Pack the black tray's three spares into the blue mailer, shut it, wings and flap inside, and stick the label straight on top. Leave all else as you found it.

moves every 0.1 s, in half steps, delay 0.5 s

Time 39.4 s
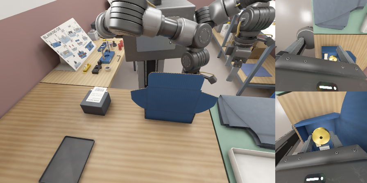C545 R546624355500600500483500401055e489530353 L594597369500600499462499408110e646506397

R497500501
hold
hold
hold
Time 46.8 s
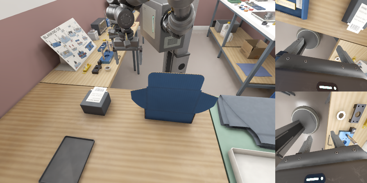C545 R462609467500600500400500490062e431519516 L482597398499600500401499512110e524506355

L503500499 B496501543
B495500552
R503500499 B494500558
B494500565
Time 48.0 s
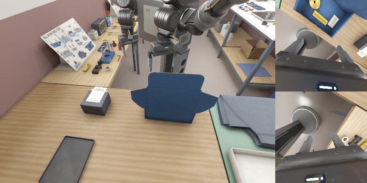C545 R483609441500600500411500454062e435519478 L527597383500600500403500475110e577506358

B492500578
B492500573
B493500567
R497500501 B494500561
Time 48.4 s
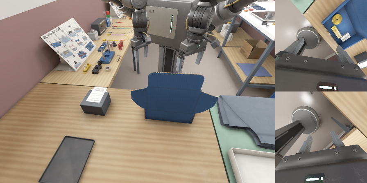C545 R501609428500600500425500434062e446519453 L558597384499600500413499452110e612507371

B494501554
L496500500 B495501547
B496501539
B497501529
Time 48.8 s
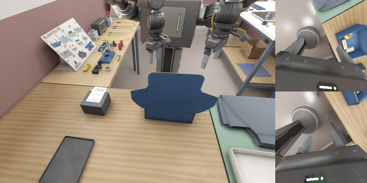C545 R520609422500600500442500419062e460519433 L585597391499600500426499433110e641507391

B497501519
B498501509
R496500500 L496498498
hold
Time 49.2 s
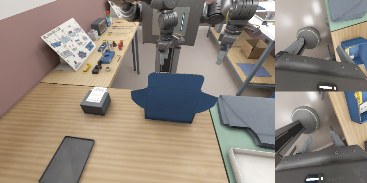C545 R533609419500600500455500411062e474519420 L602597399500600499437499422110e659507409

L498500499
hold
hold
R496498498500500500478 L498500499500504500460 B500500500
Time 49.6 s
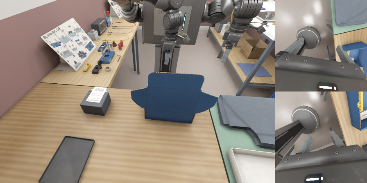C545 R538609419500600500460500409062e479519416 L608597402500600499441499419110e665507417

R479496483500498496500 L493500488499518502460
R457492464498496490500 L484502472500538504460
R431486440498492486500 L475502455499564506460
R410480423495490482500 L468504442498582508463e482512473
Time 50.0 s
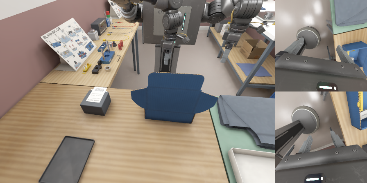C545 R537609419500600500459500409062e479519416 L607597402500600500441499419110e665506417

R401478416496488480500 L464504436497592510500e477510473
R399478415494488480500 L464504436496594509500e475510473
R400478412493488481500 L466504437493596510500e475512473
R404478409493488481500 L467504435490596511500e473510474
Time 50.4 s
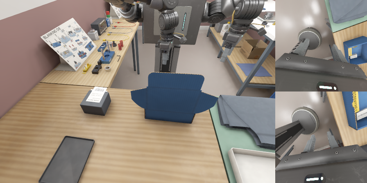C545 R532608415504600500461501408040e473519417 L606597399497600500427498432070e664507416

R408482405493490481500 L465504434489594513500e477522469
R414486398493490481500 L466504432488594512500e478526467
R419490392491490482500 L465502430487594514500e470518470
R426492391493490483500 L467502426485594513500
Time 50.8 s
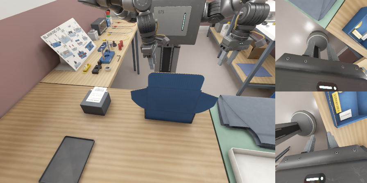C545 R511603398518598497469503405040e447523424 L598598386492600502401492489040e660510410

R439496393494492486500 L465500421482594514500
R456500399494494490500 L464498418480594513500e453518468
R477504414 L464496414480592513500
R496504431498498499500 L467496413479588512500e441520467
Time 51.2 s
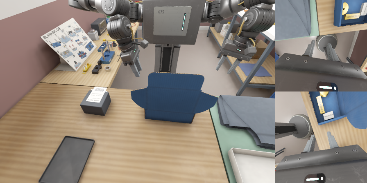C545 R495600380530595495476503403040e433527430 L592599374486599503412486546040e654514404

R504502460 L467498413481574511500e431520469
L467500417485554508500e424524468
L470502428491530505500e427528471
L477502447
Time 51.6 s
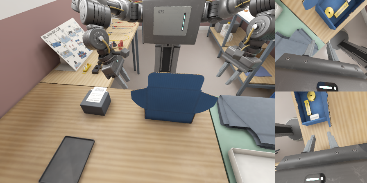C545 R480599357541591493482501402040e437530426 L584598356478597504469489594040e645516398

L488504470
hold
hold
hold
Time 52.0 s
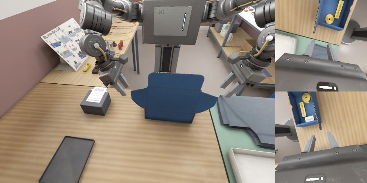C545 R481600350541591493483500401040e447531420 L578598341474596505513498599040e631520391

hold
hold
R512512497500500500484 L488506501500500500484
R529522496500502500500 L478512505
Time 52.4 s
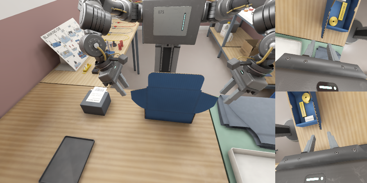C545 R480600350541591493483500401040e447531420 L575599333473596505517500598040e622523389

R536528495 L471516506
R531524495 L469518505
R520514496498500499500 L469516505
R507506499 L473514505499502502500
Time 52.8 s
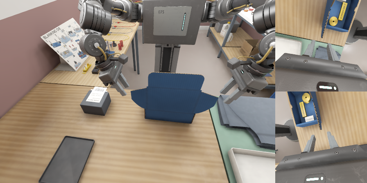C545 R481600350541591493483500401040e447531420 L574599333473596505517500599040e622523389

L485508504
hold
L500500500
hold
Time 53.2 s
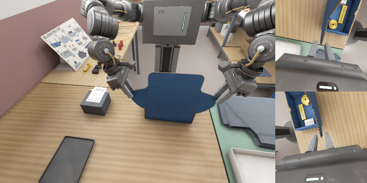C545 R487605349541591493482500402024e448534418 L569602334473596505517500599024e620525388

hold
R499500502500500500476 L499498502500500500476
hold
hold
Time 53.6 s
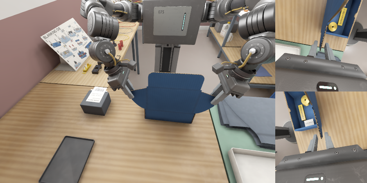C545 R487605349541591492482500402024e448535418 L566604335472596505518500598024e618526387

L500500500
hold
hold
R503500504500506500500 L501500503501494498500
R506500510502518501500 L503500508501482498500
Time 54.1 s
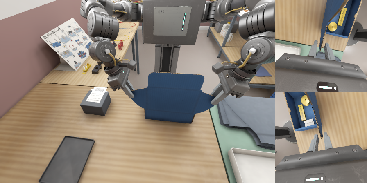C545 R487605349541591492482500402011e448535418 L566604335472596505518500598020e619526387

R509500518502532501500 L503500517501466498500
R512500526502544501500 L502500523501452498500
R516500530501556498500 L498500528501442498500
R519498529501564498500 L494500530500436500500
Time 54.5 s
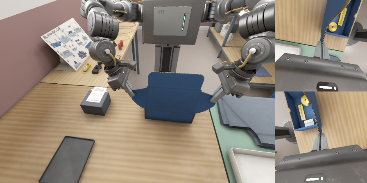C545 R487605349541591492482500402002e448535418 L566604335472596505518500598002e619526387

R524498529501568498500 L489500532502434501500
R527500526501568498500 L485500531502432501500
R531500524501568498500e514490494 L482500529502432501500
R532500520500568500500 L478500527503432499500
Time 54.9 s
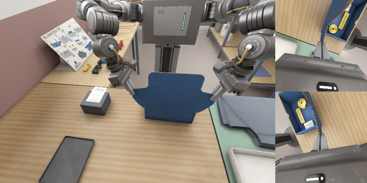C545 R488605352538591484462500407002e440536422 L566604337473596499496500600002e625527387

R534498517500568500500 L475500524503434499500
R535498510500566500500e564470473 L474500521500434500500e457488497
R534500508498562499500e576452477 L473502518500438500500e449476504
R532502507496558500500e580448481 L475502519497442501500e448476506
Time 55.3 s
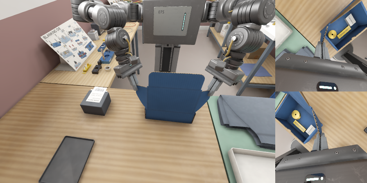C545 R493605357527591469424500435002e434539425 L565604343476596486452500588002e632528388

R530504508491550500500e578456486 L477504520492450503500e454478507
R526508510486542502500e570462489 L481508520487458505500e463476509
R518512513479530501500e557470492 L488512521480472506500e474482507
R511516519474516503500e544476497 L496516522475486506500
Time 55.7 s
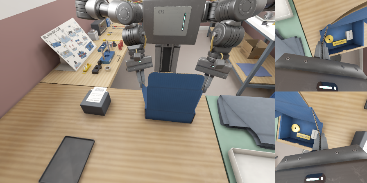C545 R499605361509591460403500477002e442534421 L560604348485596477417500555002e626527387

R507520523469506505500e542484496 L499522524469496505500
R504524524465502508500e555492491 L503526526466498506500
R505528522464500509500e580496486 L505528527464500505500
R505530522464500509500e608500483 L506532525464500505500e445508498
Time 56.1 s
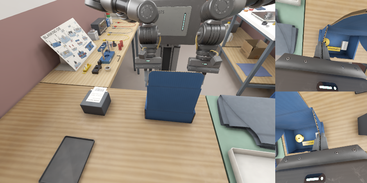C545 R505606362494588453401500514002e457525418 L556604351493594467402500521002e617522389

R504528520467500508500e622506486 L503530521467500504500e426500502
R502522514474500507500e615512491 L503524517474500503500e426500506
R503514508485500504500e581510497 L501516512486500502500e446500507
L499508506494500499500
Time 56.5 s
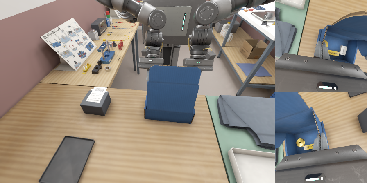C545 R506610366487576436402502521002e467522417 L556608356492584447401499515002e615522389

R500500500499500502500
hold
hold
L500500500500500500500
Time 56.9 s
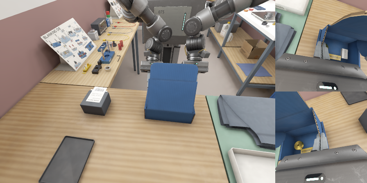C545 R507616370485558420402502520002e489524414 L556613360488569429401498515002e602522390

hold
hold
R500500500
hold
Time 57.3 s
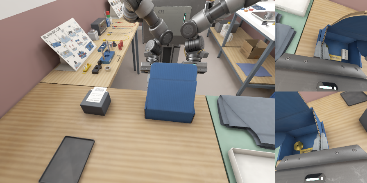C545 R507617370485555418402502520002e493524414 L557614361488567427401499515002e598522390

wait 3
L500500500500500500540
L500500500500500500540
L500500500500500500540
L500500500500500500540
L500500500500500500539
hold
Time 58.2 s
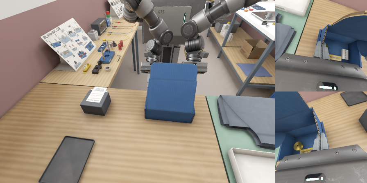C545 R507616370485556418402502520002e493524414 L557614361488567427401499515002e599522390

hold
hold
L502496505
L504484520500502500500e482462523
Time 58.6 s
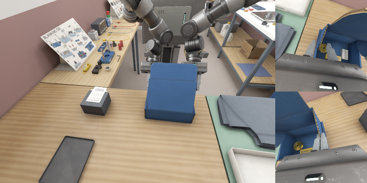C545 R507617370485556419402502520002e493524414 L556614361488567427401499515037e599522390

L510468534504500502500e485440535
L525452535514490513500e543438530
L541444525525478526500e623456513
L559440502539466539500
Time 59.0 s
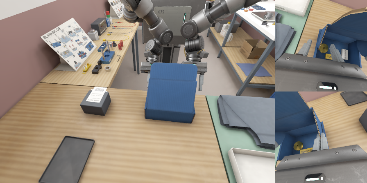C545 R507617370485556419402502520002e493524414 L556614361488567427401498515062e599522390

L561440485551456547500
L541440475555452547500
L513438473559448544500
L484436470559446539500
